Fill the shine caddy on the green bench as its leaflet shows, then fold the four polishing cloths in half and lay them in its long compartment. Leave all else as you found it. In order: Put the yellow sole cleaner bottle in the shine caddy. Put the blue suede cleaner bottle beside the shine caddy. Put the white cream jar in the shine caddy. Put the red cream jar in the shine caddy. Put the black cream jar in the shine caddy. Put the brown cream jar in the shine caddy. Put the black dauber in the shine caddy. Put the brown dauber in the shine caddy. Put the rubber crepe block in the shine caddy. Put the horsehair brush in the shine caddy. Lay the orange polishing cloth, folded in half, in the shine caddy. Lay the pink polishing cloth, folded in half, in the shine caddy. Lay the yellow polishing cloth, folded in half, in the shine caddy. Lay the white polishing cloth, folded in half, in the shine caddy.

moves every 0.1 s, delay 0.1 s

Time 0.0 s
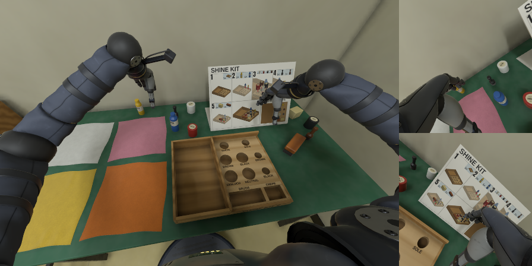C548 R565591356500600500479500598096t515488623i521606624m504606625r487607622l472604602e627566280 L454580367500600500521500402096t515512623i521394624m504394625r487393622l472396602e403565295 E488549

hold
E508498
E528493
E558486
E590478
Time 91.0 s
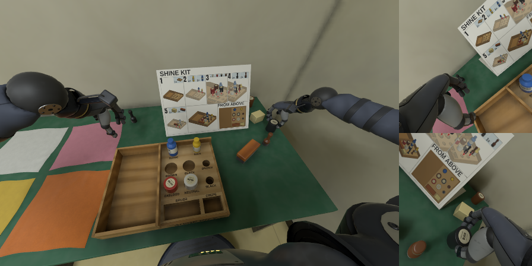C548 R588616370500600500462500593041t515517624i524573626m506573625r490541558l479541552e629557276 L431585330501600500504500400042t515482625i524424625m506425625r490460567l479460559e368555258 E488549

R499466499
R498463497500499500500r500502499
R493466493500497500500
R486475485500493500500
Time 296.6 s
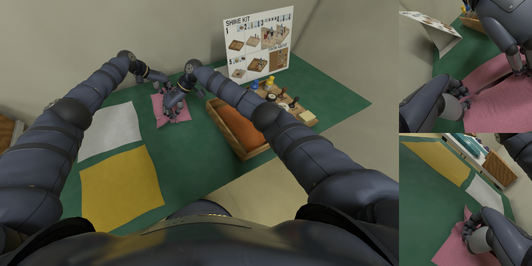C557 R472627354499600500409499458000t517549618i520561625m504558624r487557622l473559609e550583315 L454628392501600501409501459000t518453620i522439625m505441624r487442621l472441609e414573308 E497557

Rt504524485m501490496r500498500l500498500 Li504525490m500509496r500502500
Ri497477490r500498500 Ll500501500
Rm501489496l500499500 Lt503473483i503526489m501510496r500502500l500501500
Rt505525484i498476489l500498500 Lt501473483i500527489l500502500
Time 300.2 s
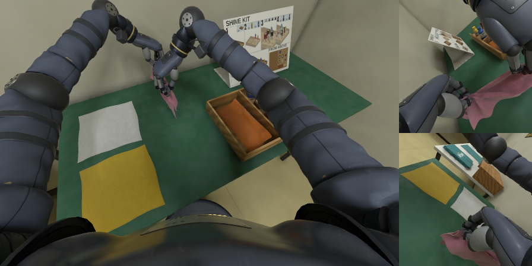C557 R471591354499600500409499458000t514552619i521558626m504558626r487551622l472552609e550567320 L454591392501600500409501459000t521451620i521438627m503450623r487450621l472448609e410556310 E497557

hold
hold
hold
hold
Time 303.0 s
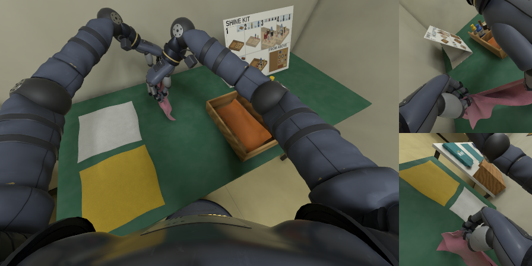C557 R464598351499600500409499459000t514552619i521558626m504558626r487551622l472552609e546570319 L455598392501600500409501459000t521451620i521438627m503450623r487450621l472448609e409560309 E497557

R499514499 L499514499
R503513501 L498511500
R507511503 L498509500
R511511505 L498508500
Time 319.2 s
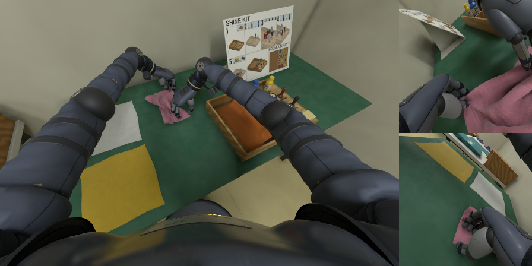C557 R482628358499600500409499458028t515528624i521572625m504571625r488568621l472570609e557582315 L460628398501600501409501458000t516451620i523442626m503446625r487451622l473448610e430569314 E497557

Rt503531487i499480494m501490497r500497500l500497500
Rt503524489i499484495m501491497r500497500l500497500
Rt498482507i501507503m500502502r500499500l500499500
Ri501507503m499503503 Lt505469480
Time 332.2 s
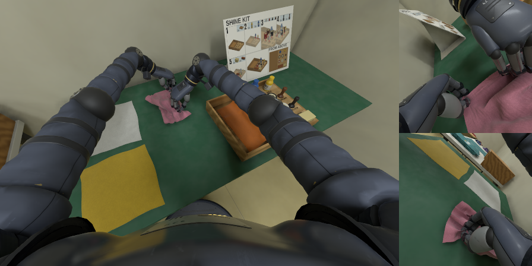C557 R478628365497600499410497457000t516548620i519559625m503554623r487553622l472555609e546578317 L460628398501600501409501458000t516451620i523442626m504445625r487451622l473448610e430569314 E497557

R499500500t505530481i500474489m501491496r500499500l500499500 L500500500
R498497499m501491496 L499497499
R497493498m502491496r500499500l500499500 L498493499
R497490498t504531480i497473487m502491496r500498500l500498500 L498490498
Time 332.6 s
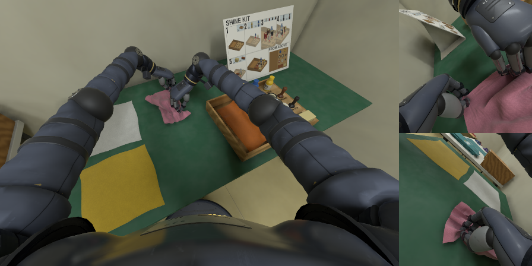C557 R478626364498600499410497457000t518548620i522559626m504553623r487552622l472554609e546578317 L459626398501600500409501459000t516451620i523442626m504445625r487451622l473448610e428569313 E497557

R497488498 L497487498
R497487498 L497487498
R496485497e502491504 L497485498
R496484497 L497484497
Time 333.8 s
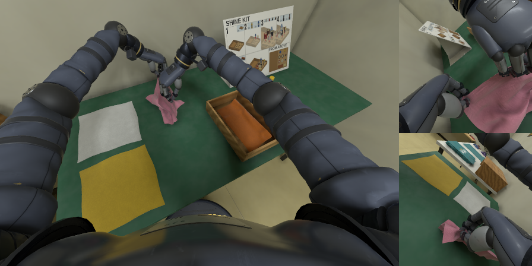C557 R471602358498600499410497456000t518548621i523559626m505553624r487550622l472552609e548568320 L454602392501600501409502458000t516451620i523442626m504445625r487451622l473448610e410561309 E497557

R494466488 L495466489
R496466487 L496466489500499499500
R498468487499500501500 L498468489e487487494
R500470489 L499470490e490486495
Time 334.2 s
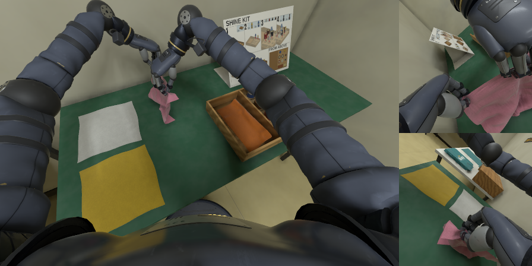C557 R469589354496600498410496456000t518548621i523559626m505553624r487550622l472552609e548565320 L452589388502600501410503456000t516451620i523442626m504445625r487451622l473448610e405558307 E497557

R502473490 L502473490e493487497
R505476490e508489502 L505475491500499499500
R507478489499500501500e511490502 L506478491
R508478489e511492501 L507478490
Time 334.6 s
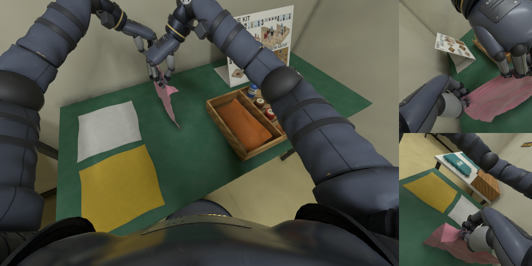C557 R471576349495600497410495456000t518548621i523559626m505553624r487550622l472552609e552559321 L454576383503600501410504456000t516451620i523442626m504445625r487451622l473448610e400551305 E497557

R509479488499500501500 L509479489
R511480487 L510479488
R512481486500500501500 L512481488
R513482486499499502500 L513482487501500499500
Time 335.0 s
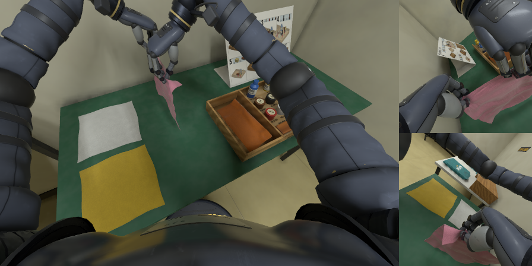C557 R475568344494600497411493456000t518548621i523559626m505553624r487550622l472552609e557557322 L458568378503600501410503456000t516451620i523442626m504445625r487451622l473448610e399548305 E497557

R515482486 L515482487
R517484485499500501500e519496499 L516483486
R518485485e524492498 L518485486
R520486485499500501500e524490498 L520486486
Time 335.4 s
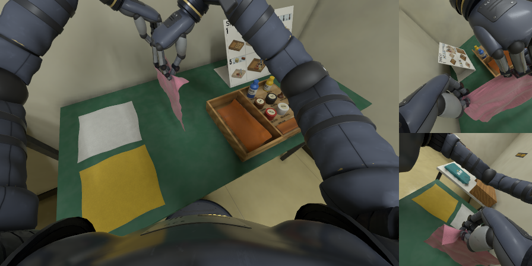C557 R481561338492600496411491456000t518548621i523559626m505553624r487550622l472552609e562557321 L464561373504600502410505456000t516451620i523442626m504445625r487451622l473448610e398546304 E497557

R516489488 L516490490
R508495494 L508496496
L501499500
hold
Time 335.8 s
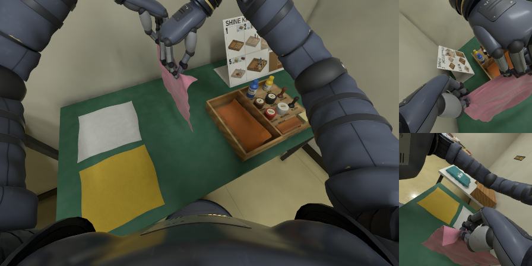C557 R486557334491600496411490455000t518548621i523559626m505553624r487550622l472552609e569554321 L469558369504600502410504456000t516451620i523442626m504445625r487451622l473448610e399544305 E497557

hold
hold
hold
L500501501
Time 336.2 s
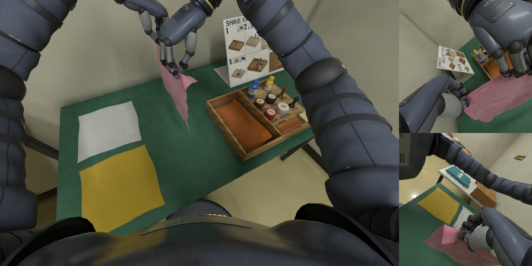C557 R486558334491600495411490455000t518548621i523559626m505553624r487550622l472552609e569554321 L469557369504600502410505456000t516451620i523442626m504445625r487451622l473448610e399544305 E497557

hold
hold
hold
hold
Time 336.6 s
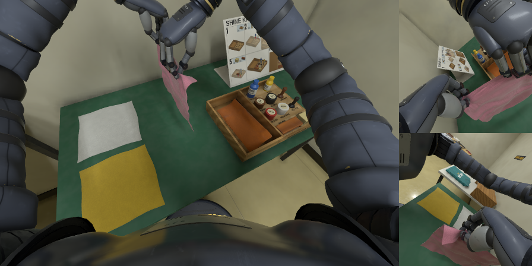C557 R486558334491600495411490455000t518548621i523559626m505553624r487550622l472552609e569554321 L469558369504600502410505456000t516451620i523442626m504445625r487451622l473448610e399544304 E497557

hold
hold
hold
hold
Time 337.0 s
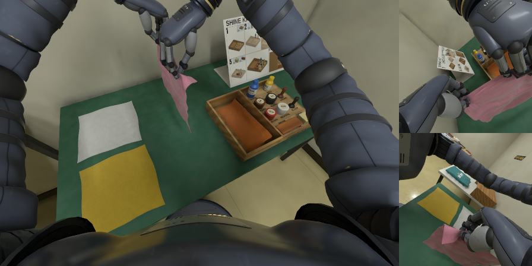C557 R486558334491600495411490455000t518548621i523559626m505553624r487550622l472552609e569554321 L469558369504600502410505456000t516451620i523442626m504445625r487451622l473448610e399544304 E497557

hold
hold
hold
hold
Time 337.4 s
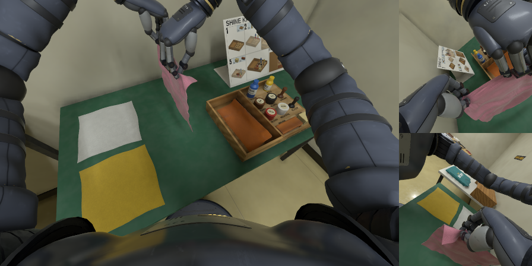C557 R486558334491600495411490455000t518548621i523559626m505553624r487550622l472552609e569554321 L469558369504600502410505456000t516451620i523442626m504445625r487451622l473448610e399544304 E497557

R518498489500500501500 L517498491
R535496479 L535496480
R544496475 L544495475
R544496476 L545495476e511493505
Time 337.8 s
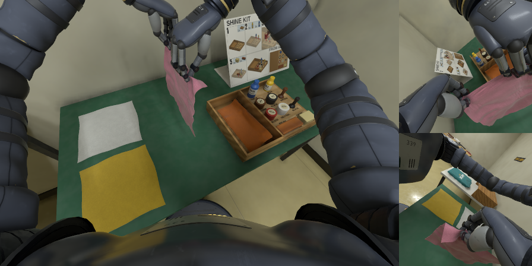C557 R498556328490599496411489455000t518548621i523559626m505553624r487550622l472552609e580557318 L480556362504600502410504456000t516451620i523442626m504445625r487451622l473448610e402543306 E497557

R540497479499500500500 L541497479
R537497482 L538498482
R537497485 L537498485
R537497487499500500500e532500482 L538498488
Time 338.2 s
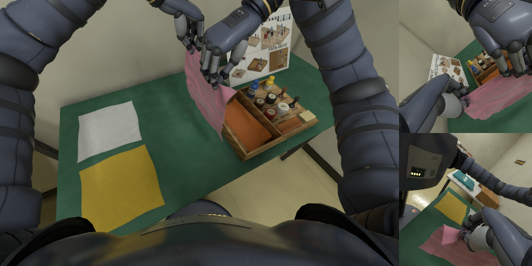C557 R514555319490599495411489456000t518548621i523559626m505553624r487550622l472552609e595559311 L497555354504600502410505456000t516451620i523442626m504445625r487451622l473448610e409540309 E497557

R535498491e529501482 L536498491
R532498495 L533499495
R529499500 L530499500
R527500504 L528500505
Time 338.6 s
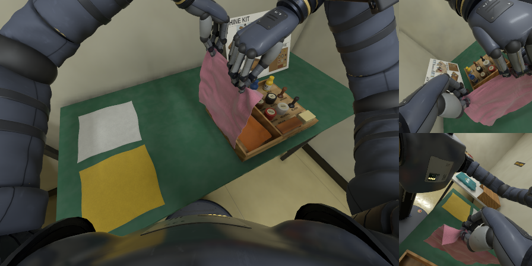C557 R528554317490599495411489456000t518548621i523559626m505553624r487550622l472552609e605560304 L511554351504600502410504456000t516451620i523442626m504445625r487451622l473448610e419538313 E497557

R527500508 L527500509
R527500511 L527500511
R528501514 L528501513
R529501514 L529501514e529494502
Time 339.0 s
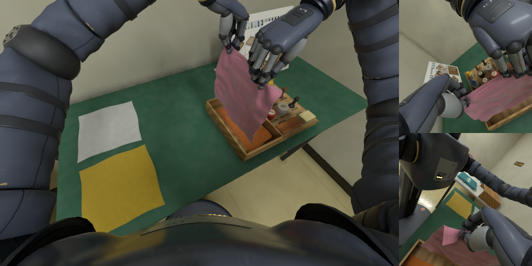C557 R539554321490599495411488456000t518548621i523559626m505553624r487550622l472552609e609560301 L522554355504600502410504456000t516451620i523442626m504445625r487451622l473448610e428537315 E497557

R529501514e514492488 L529501515
R528501514e514488488 L528501515
R527502514500500500500e510493491 L526503513e530494499
R524503512e508495492 L524503512e527490497
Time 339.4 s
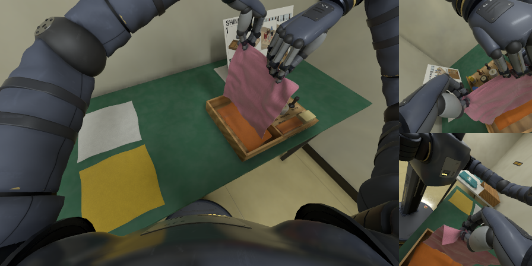C557 R552555328489599494411488456000t518548621i523559626m505553624r487550622l472552609e615557295 L535556362504600502410504456000t516451620i523442626m504445625r487451622l473448610e446534315 E497557

R519503510e508493492 L520502511e524491496
R515503508e506494494 L516503509e519490495
R512506506 L511506506e512493496
R508510504 L508510505e508498498
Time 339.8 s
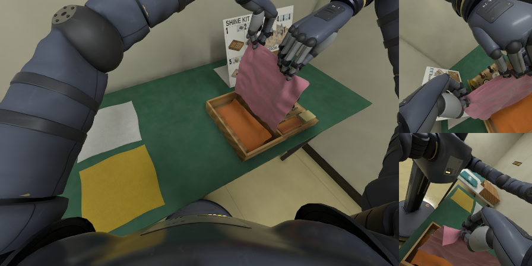C557 R559557331489599494411488456000t518548621i523559626m505553624r487550622l472552609e617555293 L542557366504600502410504456000t516451620i523442626m504445625r487451622l473448610e453530314 E497557

R506514503500500499500 L506516504e504503500
R505517503501500499500 L505519503
R505517502501500499500 L504519502
R504516502 L504518502
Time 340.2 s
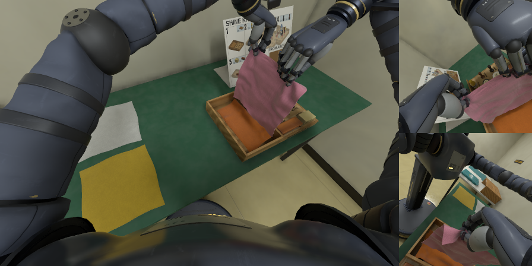C557 R562563333490599495411489456000t518548621i523559626m505553624r487550622l472552609e618557291 L545564367504600502410504456000t516451620i523442626m504445625r487451622l473448610e456531313 E497557

R504513502 L504514502
R504511502 L504511502
R504509501 L504509502
R503508501 L503508502
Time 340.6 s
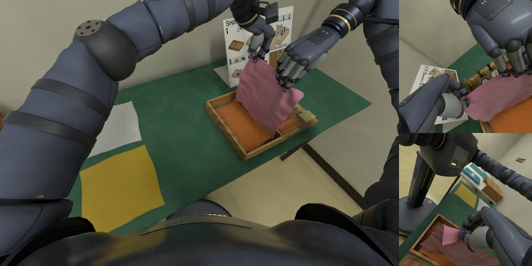C557 R564569334491599495411490456000t518548621i523559626m505553624r487550622l472552609e619560289 L547570368504600502410505456000t516451620i523442626m504445625r487451622l473448610e458535314 E497557

R503506501 L503507501
R502505501 L502505501
L501503501
hold
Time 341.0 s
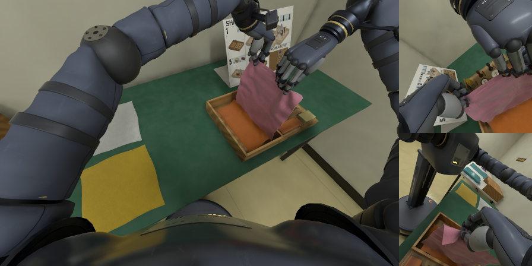C557 R565572334491599495411489455000t518548621i523559626m505553624r487550622l472552609e620561288 L548573368504600502410505456000t516451620i523442626m504445625r487451622l473448610e459537314 E497557

R500500500
hold
hold
hold
hold
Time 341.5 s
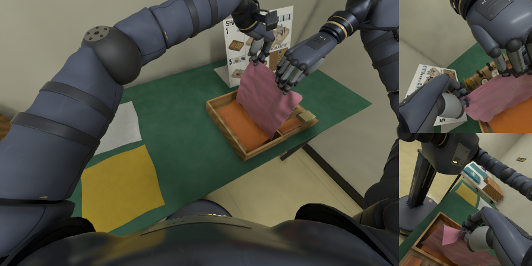C557 R565572334491599495411490456000t518548621i523559626m505553624r487550622l472552609e620561288 L548573368504600502410505456000t516451620i523442626m504445625r487451622l473448610e459537314 E497557

hold
R497501498500500499500 L496501498
R494502496 L493503497
R491504495 L491504496
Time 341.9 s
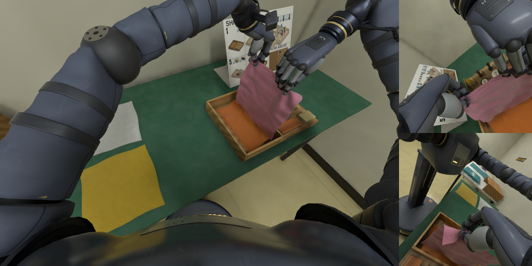C557 R565572334491599495411490456000t518548621i523559626m505553624r487550622l472552609e620561288 L548573368504600502410505456000t516451620i523442626m504445625r487451622l473448610e458537314 E497557

R490505495501500499500 L491505496
R490506495 L490506495
R490507494 L489507495
R489508494 L489508494e483499501
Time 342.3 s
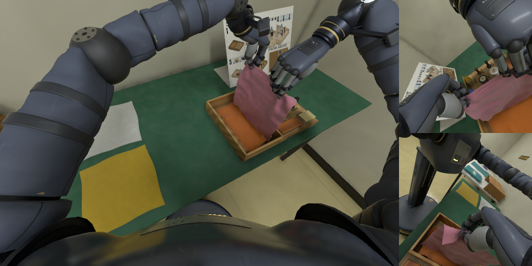C557 R560574332493600496411492455000t518548621i523559626m505553624r487550622l472552609e620562288 L543575366504600502410505456000t516451620i523442626m504445625r487451622l473448610e450538316 E497557

R488509493 L488510494
R486511492500500499500 L486511493
R485513492 L485513492
R485515493 L484514493499499501500
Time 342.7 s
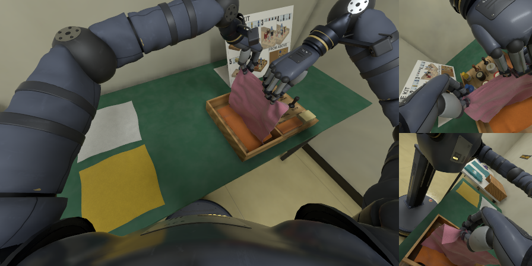C557 R556578329493600496411492456000t518548621i523559626m505553624r487550622l472552609e620564288 L539579364504600502410505456000t516451620i523442626m504445625r487451622l473448610e445538316 E497557

R485515493 L485515493
R486514492501500500500 L486515493
R486515492 L486515493
R487514493500500499500e500503499 L487514493
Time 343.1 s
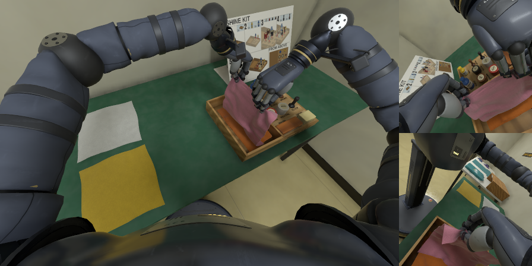C557 R549584326494600496411493455000t518548621i523559626m505553624r487550622l472552609e619567287 L533585361503600502411504455000t516451620i523442626m504445625r487451622l473448610e437541316 E497557

R488514494 L488514494499500501500
R489513494 L488514495
R489514494501500500500 L489515495
R489514494501500499500 L489514495
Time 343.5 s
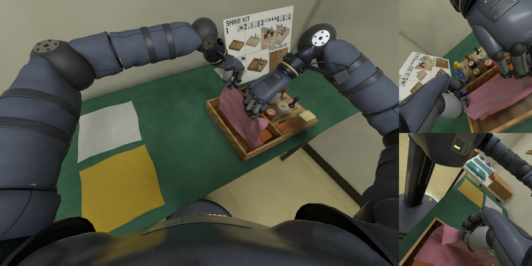C557 R543591323495600496411494455000t518548621i523559626m505553624r487550622l472552609e619569287 L527592358502600501411503455000t516451620i523442626m504445625r487451622l473448610e429544316 E497557

R489514494 L489514494
R489514495 L490514495500500501500
R490515495501500499500 L490514495e493502499
R491515495 L491514496
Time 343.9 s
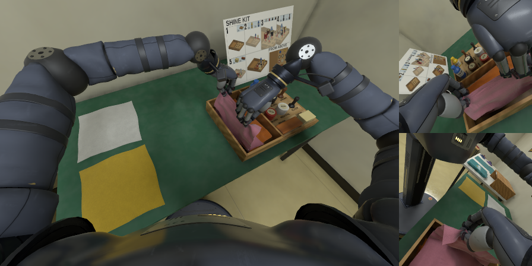C557 R539597321496600497411495455000t518548621i523559626m505553624r487550622l472552609e618571288 L523598356502600501411502455000t516451620i523442626m504445625r487451622l473448610e426546315 E497557

R492513495 L492513496
R495508497 L494509497
hold
hold
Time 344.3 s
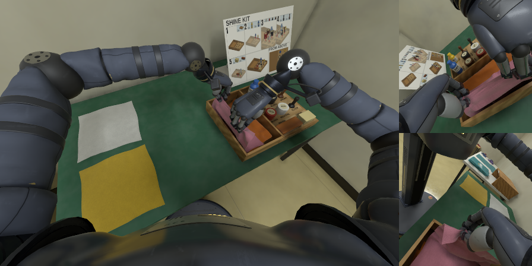C557 R536602320497600498411496455000t518548621i523559626m505553624r487550622l472552609e617574288 L519603354502600501411502455000t516451620i523442626m504445625r487451622l473448610e423548314 E497557

hold
hold
hold
hold
R506491503 L506491503
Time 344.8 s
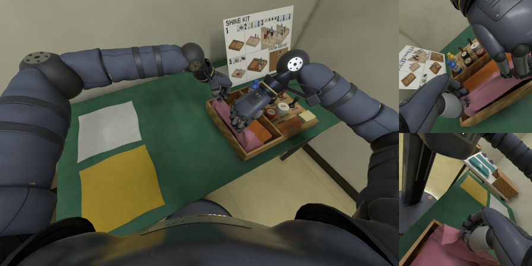C557 R536602320497600498411496455000t518548621i523559626m505553624r487550622l472552609e617574288 L519603354501600501411502455000t516451620i523442626m504445625r487451622l473448610e423548314 E497557

R513483506 L513483506
R516479507500500501500 L516479508
R516479507499500502500 L515479508
R515479507 L514479508500500499500
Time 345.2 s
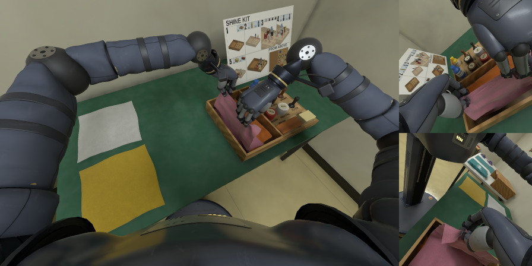C557 R542594323495600498411495455000t518548621i523559626m505553624r487550622l472552609e618570287 L525595357501600501411501455000t516451620i523442626m504445625r487451622l473449610e429545316 E497557

R515479507499500501500 L514479507
R515479507499500502500 L515479507501500499500e516490501
R516478508499500502500 L515478508e518489501
R516476508499500502500 L516475508e519488500
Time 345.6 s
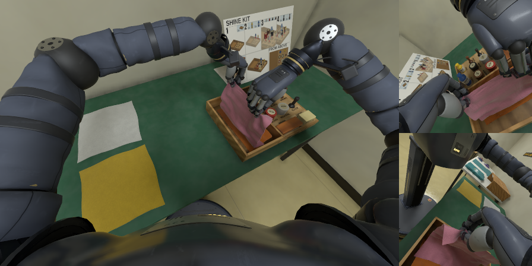C557 R548586325493600496411492456000t518548621i523559626m505553624r487550622l472552609e620568287 L531587360503600501411503455000t516451620i523442626m504445625r487451622l473449610e434542316 E497557

R516474508498500502500 L515474508500500499500e520489500
R516473508498500503500 L515472508e521488499
R515473508498500503500 L515473508501500499500
R515478508499500503500 L515478508
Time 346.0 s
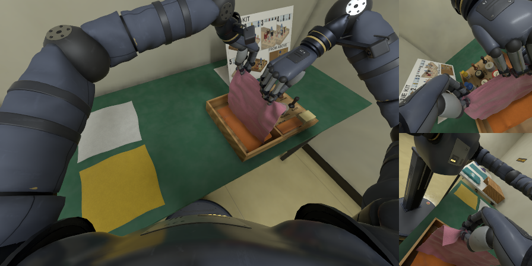C557 R555575329489599494411487456000t518548621i523559626m505553624r487550622l472552609e620564288 L538576363504600501411504455000t516451620i523442626m504445625r487451622l473449610e443537316 E497557

R515485507499500502500 L515485507
R516493507499500501500 L515493508
R516498507 L515498508
R515500508500500501500e502497498 L515500507
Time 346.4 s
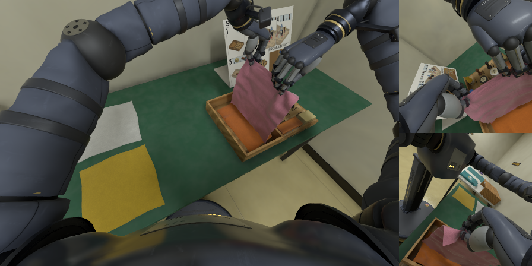C557 R562570332486599492412484456000t518548621i523559626m505553624r487550622l472552609e619562289 L545571367504600502411504455000t516451620i523442626m504445625r487451622l473449610e455535315 E497557

R514501507e502497498 L514501507
R511501505e501498499 L510501505
R507501503499500500500 L507501504
R503502501 L503503502
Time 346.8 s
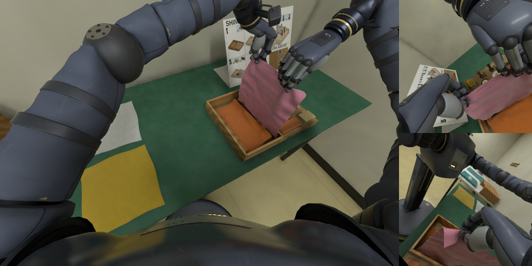C557 R567570335485599492412483456000t518548621i523559626m505553624r487550622l472552609e620561288 L550571369504600502411504455000t516451620i523442626m504445625r487451622l473449610e462536313 E497557

R500505500 L500505501
R499507500501500499500 L498506500
R498508499 L498508500
R498508498501500499500 L498509499
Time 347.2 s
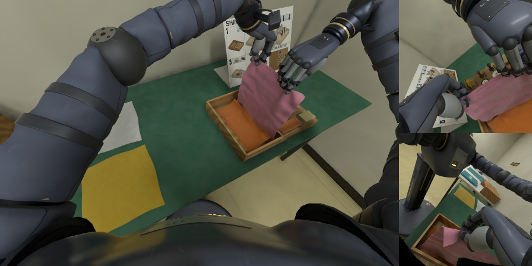C557 R567572335485599492412484456000t518548621i523559626m505553624r487550622l472552609e620562288 L550573369504600502411504455000t516451620i523442626m504445625r487451622l473449610e462537313 E497557

R498509499 L498509499
R497509499500500499500 L497508499
R496508498500500499500 L496508498
R494508496501500499500 L494508497
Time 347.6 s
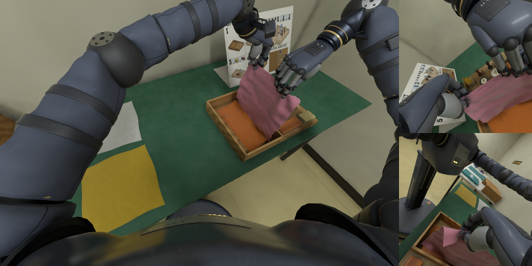C557 R566577334487599493412485456000t518548621i523559626m505553624r487550622l472552609e620564287 L549578369504600502411504455000t516451620i523442626m504445625r487451622l473449610e459540314 E497557

R492508495501500498500 L492508496
R491508495 L491508496
R491507495501500499500 L491508496e487500502
R494505497 L494505497
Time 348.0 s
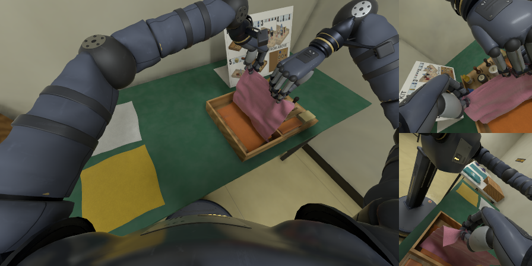C557 R562580333489599494411488455000t518548621i523559626m505553624r487550622l472552609e621565286 L545581367504600502411505455000t516451620i523442626m504445625r487451622l473449610e454541315 E497557

hold
R500500499
L500500500
hold
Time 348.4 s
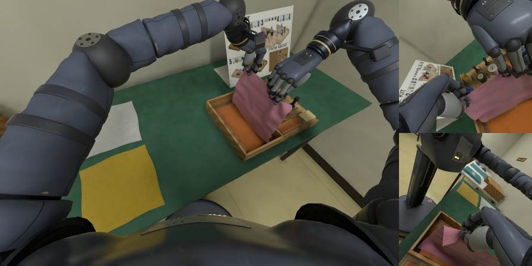C557 R562580332489599494411488456000t518548621i523559626m505553624r487550622l472552609e621565286 L545581367504600502411505455000t516451620i523442626m504445625r487451622l473449610e452540316 E497557

hold
L499500500
hold
L499500500
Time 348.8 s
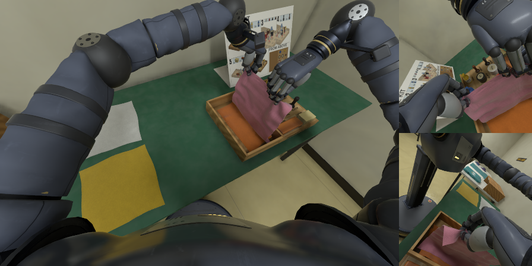C557 R562580332489599494411488456000t518548621i523559626m505553624r487550622l472552609e621565286 L545581367504600502411505455000t516451620i523442626m504445625r487451622l473449610e452540316 E497557

hold
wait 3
R495504497500500499500 L495504498
R490509495501500498500 L490509495
R487511494501500498500 L488511494
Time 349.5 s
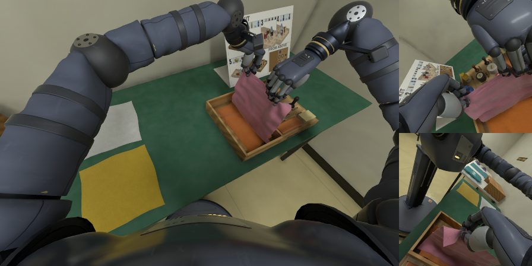C557 R560582332490599495411489456000t518548621i523559626m505553624r487550622l472552609e621565286 L543583366504600502411504455000t516451620i523442626m504445625r487451622l473449610e451541316 E497557

R488510494501500498500 L488511495
R489511494 L489511494
R489511494501500499500e501501498 L489511494499500501500
R488511494501500498500 L488511494
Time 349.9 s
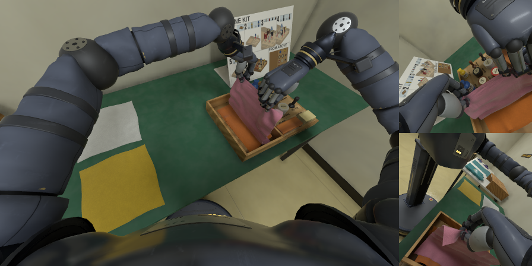C557 R555587329493600496411491455000t518548621i523559626m505553624r487550622l472552609e621567286 L538588363504600502411504455000t516451620i523442626m504445625r487451622l473449610e444543316 E497557

R488510494 L488511494
R487511493 L488511494
R488511493501500499500 L488511494500500501500
R489511494 L488511494
